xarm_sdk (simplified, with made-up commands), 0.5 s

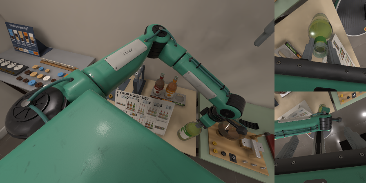R 486 -128 709, 0 0 -100, 0 -100 0, 110. L 445 -144 298, -1 0 -100, -90 43 1, 29. Base. Head 35 54. Camera 118 39 832, 47 34 -82, 57 -82 0
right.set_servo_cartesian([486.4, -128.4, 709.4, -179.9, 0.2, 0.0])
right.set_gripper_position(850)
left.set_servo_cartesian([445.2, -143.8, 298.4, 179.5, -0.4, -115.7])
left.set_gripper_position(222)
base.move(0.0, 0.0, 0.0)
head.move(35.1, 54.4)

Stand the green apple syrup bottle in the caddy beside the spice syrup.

right.set_servo_cartesian([486.0, -127.6, 709.4, -180.0, 0.2, 0.0])
left.set_servo_cartesian([502.3, -116.2, 336.2, 179.6, -0.3, -96.7])
left.set_gripper_position(0)
base.move(-0.1, 0.1, 0.0)
